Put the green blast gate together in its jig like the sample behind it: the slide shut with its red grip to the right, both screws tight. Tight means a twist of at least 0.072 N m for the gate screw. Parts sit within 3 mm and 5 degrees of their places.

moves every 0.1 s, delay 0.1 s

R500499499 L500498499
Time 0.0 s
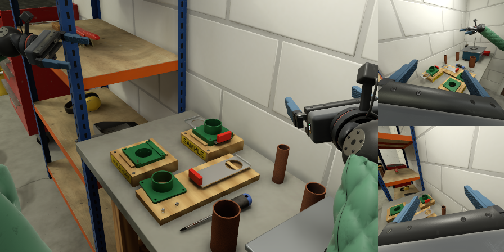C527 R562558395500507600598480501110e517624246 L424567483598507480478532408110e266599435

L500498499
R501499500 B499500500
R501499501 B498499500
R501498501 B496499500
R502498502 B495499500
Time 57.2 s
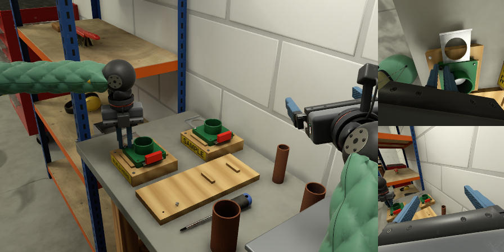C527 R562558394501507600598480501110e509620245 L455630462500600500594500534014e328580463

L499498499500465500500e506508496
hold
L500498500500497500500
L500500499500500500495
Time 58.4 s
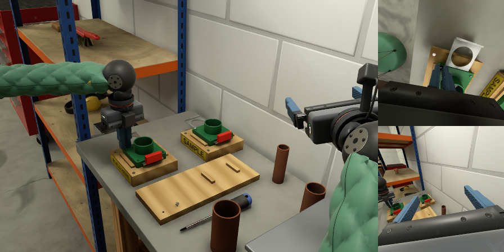C527 R562558394501507600598480501110e509620245 L455630462500600500584500554008e329581462

L499498499500559500500
L499498499500558500500
L500498499500559500500
L500498499500558500500
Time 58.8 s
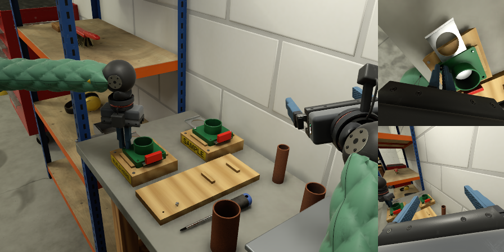C527 R562558394501507600598480501110e509620245 L455630462500600500593500464008e329573466

L500498499500559500500
L500498499500559500500
L499498499500559500500
L499498499500559500500
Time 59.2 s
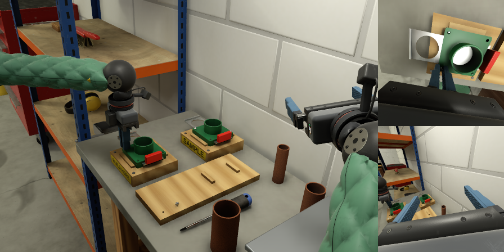C527 R562558394501507600598480501110e509620245 L455631462500600500536500407008e329568468

L499498499500559500500
L500498499500558500500
L500498499500559500500e507489504
L500498499500559500500
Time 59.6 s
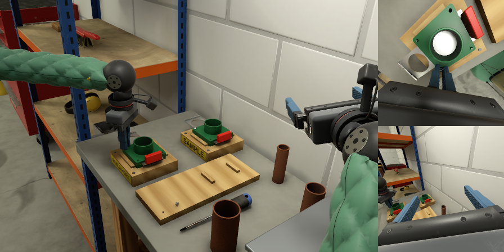C527 R562558394501507600598480501110e509620245 L455631462500600500464500407008e329565469

L499498499500557500500
L499498499500559500500
L500498499500558500500
L500498500500559500500
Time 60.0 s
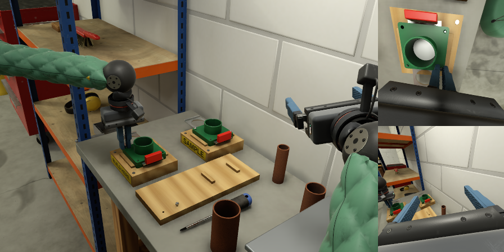C527 R562558394501507600598480501110e509620245 L455631462500600500407500464008e329560470

L500498499500559500500
L499498499500559500500
L499498499500559500500
L500498499500558500500
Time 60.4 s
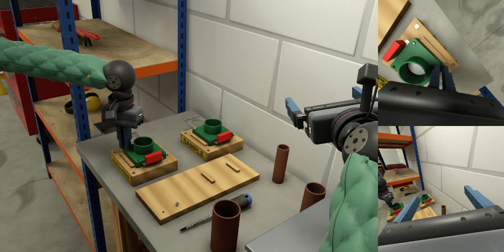C527 R562558394501507600598480501110e509620245 L455631462500600500411500546008e330557471

L500498499500559500500e509490503
L500498499500554500500
L500498499500535500500
L500498499500514500506
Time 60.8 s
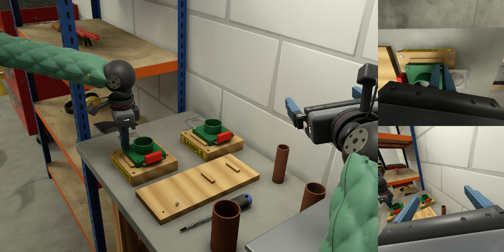C527 R562558394501507600598480501110e509620245 L455631462500600500472500596008e331552473

hold
L500498499501500500500
hold
hold
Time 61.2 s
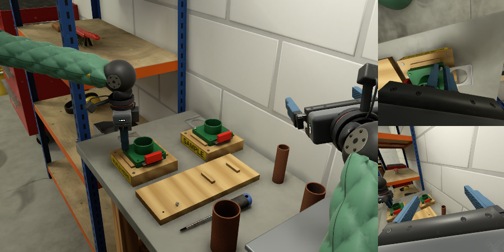C527 R562558394501507600598480501110e509620245 L455631462500600500485500599014e331552473

L499499499
hold
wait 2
L499498499500477500500
L500498499500453500500
